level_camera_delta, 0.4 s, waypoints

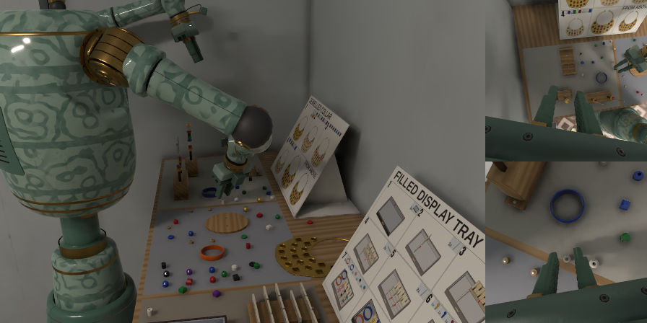R -81 555 1337, -32 87 38, 77 0 64, 23. L -160 183 1644, 38 92 -10, -24 0 -97, 26. Base. Camera 591, -1 32 95, 100 4 0

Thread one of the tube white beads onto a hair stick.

R498520500500500500500 L500500500 B500500500
